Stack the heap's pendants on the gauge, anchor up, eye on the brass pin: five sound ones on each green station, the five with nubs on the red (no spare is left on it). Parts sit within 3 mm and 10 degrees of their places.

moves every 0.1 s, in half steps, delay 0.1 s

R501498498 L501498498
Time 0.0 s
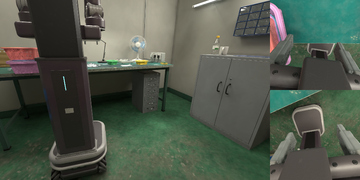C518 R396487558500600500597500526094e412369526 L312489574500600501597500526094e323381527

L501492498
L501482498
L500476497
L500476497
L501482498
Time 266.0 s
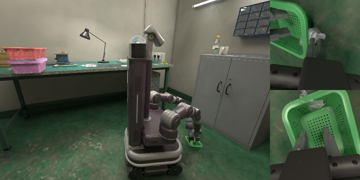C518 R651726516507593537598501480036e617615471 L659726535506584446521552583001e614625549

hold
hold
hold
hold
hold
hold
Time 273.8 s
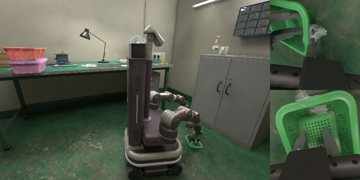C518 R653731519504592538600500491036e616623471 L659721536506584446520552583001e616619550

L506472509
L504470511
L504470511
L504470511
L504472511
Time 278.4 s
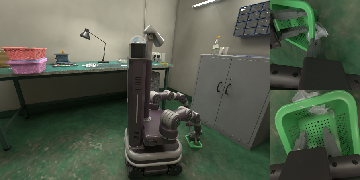C518 R653730520504592539600499492036e616623471 L660716536506584446521552583001e616614551

hold
hold
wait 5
L502482507
hold
hold
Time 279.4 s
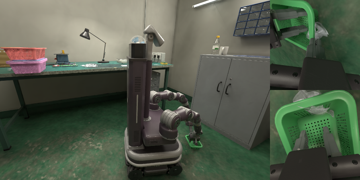C518 R653730520504592539600499492036e616623471 L660716537506584446521552583001e616613551

hold
hold
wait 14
L503486510
L505490514502502501500
L504494518504502501500
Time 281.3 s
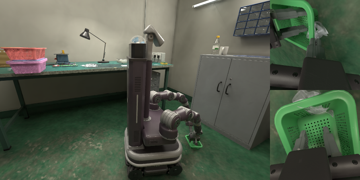C518 R653730520504592539600499492036e616623471 L660716537506584446521551583001e616614551

L504496521504500501500
L506500522506500502500
L507500523507500500500
L507500523
L509502522506500499500
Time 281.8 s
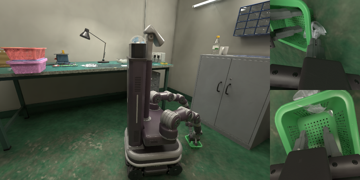C518 R653731520504592539600499492037e616624471 L660719539505586449520549585001e616617551

L509502522
L508500519
L506498515
hold
hold
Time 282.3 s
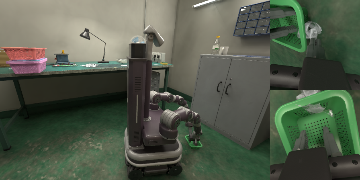C518 R653731520504592539600499491037e616624471 L661722541505587450520548586000e615621551

L504492511
hold
L506492512
hold
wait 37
L504490511
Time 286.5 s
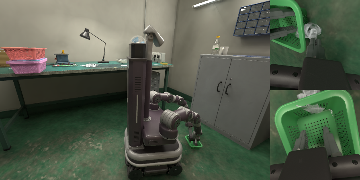C518 R653731519505592539600499491037e616624471 L661722541505587450520548586000e615622551

L504486511
L504484511
L504480511
L503480512
L503478512
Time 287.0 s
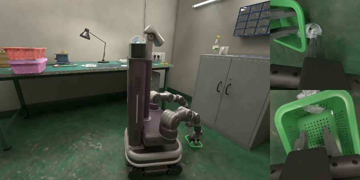C518 R653731520505592539600499491037e616624471 L660721541505587451520548586000e615620551

L504478511
L506476509
L506474509
L506476509
L506476509
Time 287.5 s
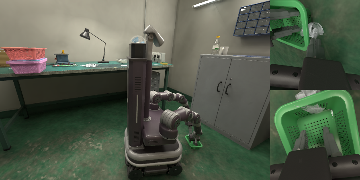C518 R653731520504592539600499491037e616624471 L660718541505587451520548586000e616616552

L506474509
L506472509
L507472508
L507472508
L507472510
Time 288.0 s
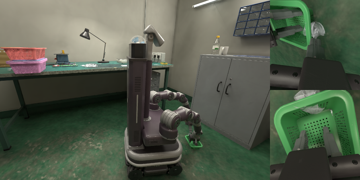C518 R653730520504592539600499492037e616623471 L660716540505587451520547586000e616612551

L507474510
L506476509
hold
L507478510
hold
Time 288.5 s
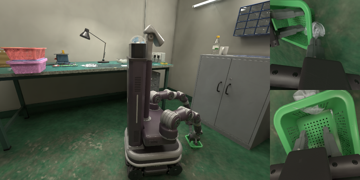C518 R653730520504592539600499491037e616623471 L659714540505587451520547586000e617610551

hold
hold
hold
hold
hold
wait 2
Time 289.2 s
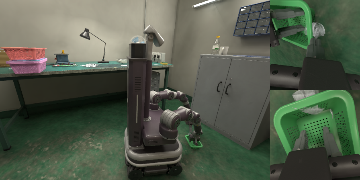C518 R653730520504592539600499491037e616623471 L660714540505587451520547586000e617610551

hold
hold
R499500502500500500500 L498508496500500500500
hold
hold
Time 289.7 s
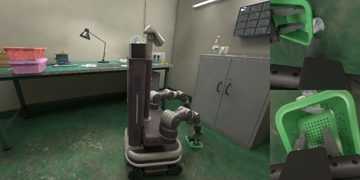C518 R653731519504592539600500491036e616623471 L660713540505587451520547586000e617609552

hold
hold
hold
hold
hold
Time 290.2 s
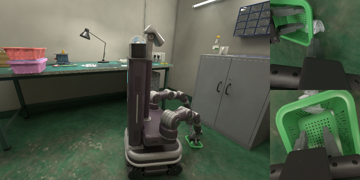C518 R653731519504592539600499491036e616623471 L660713540506587451520547586000e617609551

hold
hold
hold
hold
hold
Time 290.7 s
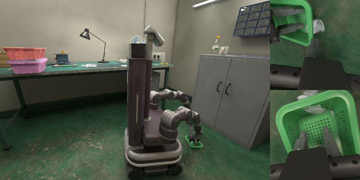C518 R653731519504592539600499491036e616623471 L660713540506587451520547586000e617609551

R498502499
hold
hold
hold
hold
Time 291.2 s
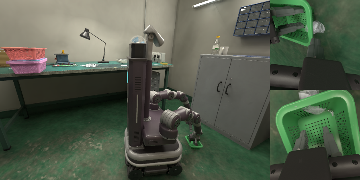C518 R653731519504592539600500491036e616623471 L660713540506587451520547586000e617609551

hold
hold
hold
hold
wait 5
L500506497
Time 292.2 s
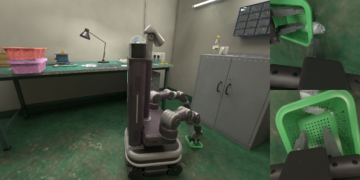C518 R653731519504592539600500491036e616623471 L660713540506587451520547586000e617609551

L499512494
hold
L498502499
hold
L500498500
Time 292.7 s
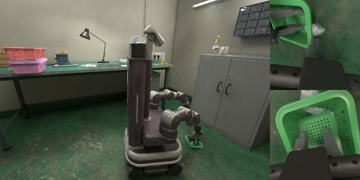C518 R653731519504592539600500491036e616623471 L660715540506587451520547586000e617611551

hold
R500498500 L500498500
hold
hold
hold
L498498499
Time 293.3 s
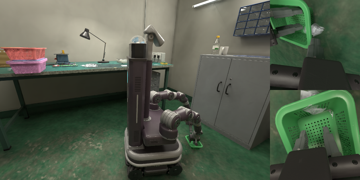C518 R653730519504592539600500491036e616623471 L660715540506587451520547586000e617611551

hold
hold
hold
hold
hold
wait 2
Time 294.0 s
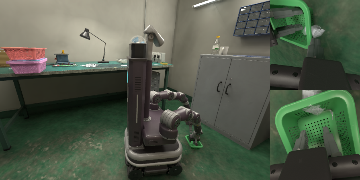C518 R653730519504592539600500491036e616623471 L660715540506587451520547586000e617611551

hold
hold
hold
hold
hold
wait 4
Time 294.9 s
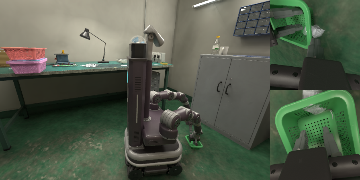C518 R653730519504592539600500491036e616623471 L660715540506587451520547586000e617611551

hold
R498504499 L500498500500500500540
R498508499 L500498500500500500540
R498510499 L500498500500500500540
R497512498 L500498500500500500521
R496512495
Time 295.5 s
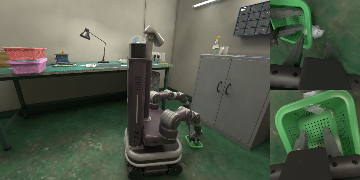C518 R653731519504592539600500491036e616624471 L660715540506587451520547586049e617611551

R496512489
R494512481
R493512472
R491512466
R490512460
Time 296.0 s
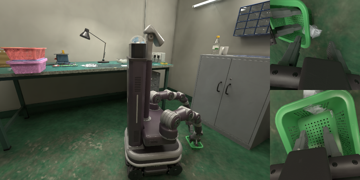C518 R654731517504592539600499491036e617623469 L660715540506587451520547586060e617611551

R487512458
R487512458
R489512459
R489512459
R487512458
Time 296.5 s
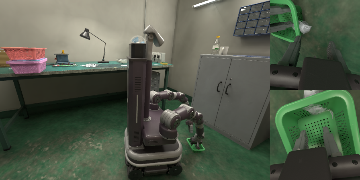C518 R653731508505592540600499491036e618620465 L660715540506587451520547586060e617611551

R487510460
R488510466
R489512472
R490512477
R490512483
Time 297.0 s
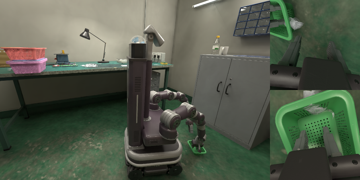C518 R652731500505592540600499491036e619618460 L660715540506587451520547586060e617611551

hold
hold
hold
hold
hold
hold
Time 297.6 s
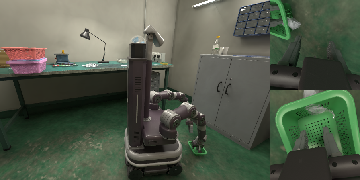C518 R652731498505592539600499491036e619618459 L660715540506587451520547586060e617611551

hold
hold
hold
hold
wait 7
R491502498
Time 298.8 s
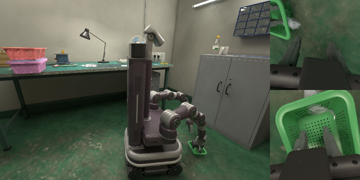C518 R652731498505592539600499490036e619618459 L660715540506587451520547586060e617611551

R491490498
R496470499
R500448500
R500440497500504503500
R499442492498514506500
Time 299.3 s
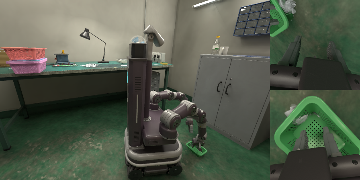C518 R651723498504592539600499491036e619611459 L660715540506587451520547586060e617611551

R498450476490544517500
R499456462481574528500
R499466449477590530500
R496474442477592527500
R498482440476592522500
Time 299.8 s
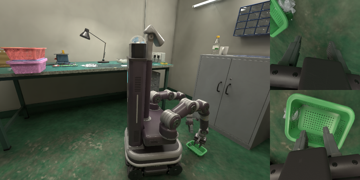C518 R651712489503597524577513438036e623594461 L660715540506587451520547586060e617611551

R498484440477588517500
R498486443479584511500
R499488449480576507500
R499492462484558505500
R499494474489538502500
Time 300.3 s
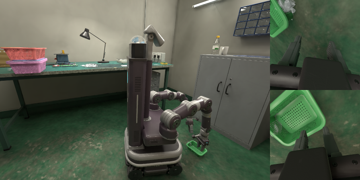C518 R651709474501600504512503401036e626587460 L660715540506587451520547586060e617611551

R498496486494518501500
R499498494497506500500
hold
hold
hold
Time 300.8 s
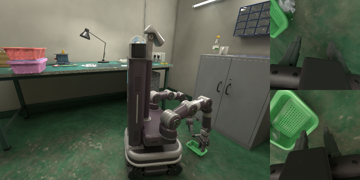C518 R651708472500600499499499400036e626587460 L660715540506587451520547586060e617611551

R506500502500490500500
R516504505502478501500
R530510510502460501500
R542514514500444500500
R543516513500442500500
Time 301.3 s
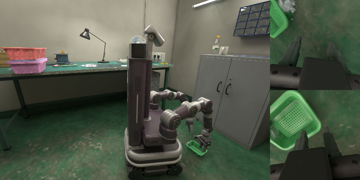C518 R656710474500600500522500402036e627590460 L660715540506587451520547586060e617611551

R537514511502448501500
R527508508501464498500
R516504505501478498500
R508502503
hold
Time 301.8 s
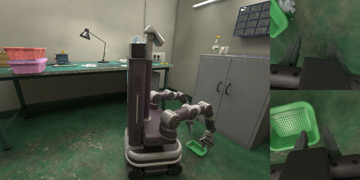C518 R663713476499600500555500416036e628598459 L660715540506587451520547586060e617611551

hold
hold
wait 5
R500498500500498500500
hold
hold
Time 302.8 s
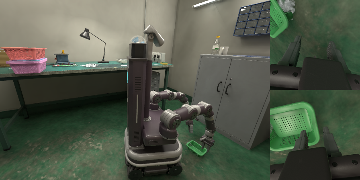C518 R663713476499600500555500417036e628598459 L660715540506587451520547586060e617611551

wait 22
R501502498503500502500 L499486502500500500534
R502508497509500504500 L498470506
R502516497517498510500 L499444514
R504524498524498515500 L497422520502506497500
R503530502522498511500 L495412524509530484500
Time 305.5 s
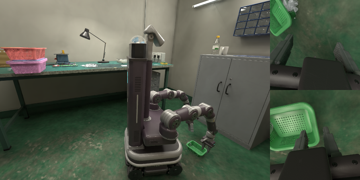C518 R664715476495600506556508417036e630601456 L660709541506587451520547586094e617605552

R501532506515500506500 L489414522516558472500
R496532505 L475418516518576466500
R496530505502500501500 L460422507520582467500
R496526505 L447426500520584470500
R498520503 L441432495519586472500
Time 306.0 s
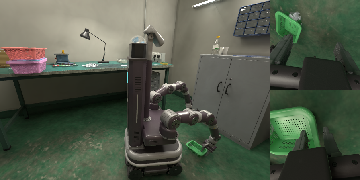C518 R664724477488598517555521419036e630613452 L655687546505592462570524568094e613579551

R498514503 L436436494519586475500
R499508502 L433438492520586477500
L432440491517588480500
L430442490518588483500
L430444490518588486500
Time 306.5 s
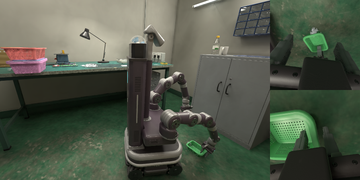C518 R663728477488598517555521419036e630617452 L638670544504597476600496498094e602555544

L430444490518590489500
L430444490519590492500
L431444488518588493500
L437448490514580498500
L446456492513570500500
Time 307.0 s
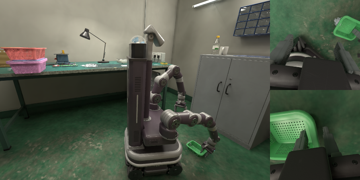C518 R663728477488598517555521419036e630617452 L619656542502600492565493425094e585538534

L461468495509550502500
L477480497506530502500
L488490499503516502500
hold
L498498499500500500500
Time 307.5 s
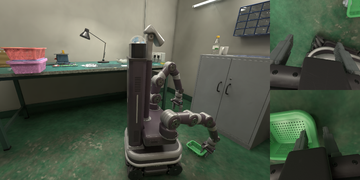C518 R663728477488598517555521419036e630617452 L610648540500600500530500405094e576532529

hold
R500498500500500500495
hold
R500498500501500498495
hold
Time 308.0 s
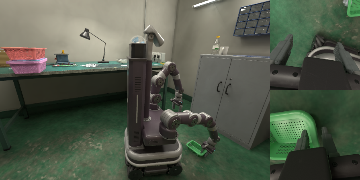C518 R663728477488598517555521419026e630618452 L610648540500600500530500405094e575531529

R500498500500500500495
hold
R500498500500500500495
hold
R500498500500500500495
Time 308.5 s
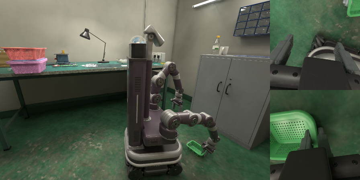C518 R663728477488598517555521419016e630617452 L610648540500600500530500405094e575531529

hold
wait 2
R498500499500500500496
R498500499500500500505
hold
hold
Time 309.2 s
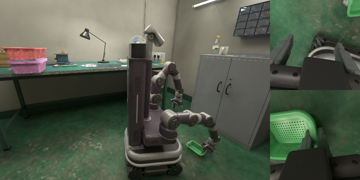C518 R663727477488598518555521419014e630617452 L610648540500600500530500405094e575531529

hold
hold
hold
hold
hold
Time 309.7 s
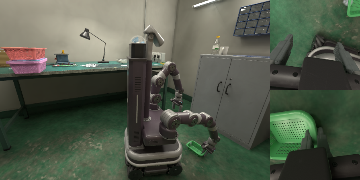C518 R663727477488598518555521419014e630617452 L610648540500600500530500405094e575531529

hold
R499498502
R499490502
R500478500
R501456498 L500498500
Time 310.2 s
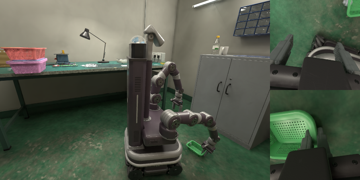C518 R663726477488598517555521419014e630616452 L610648540500600500530500405094e575531529

R500434497500500500505
R500414487
R499402472499504502500
R493412442496520502500
R491432416494534501505
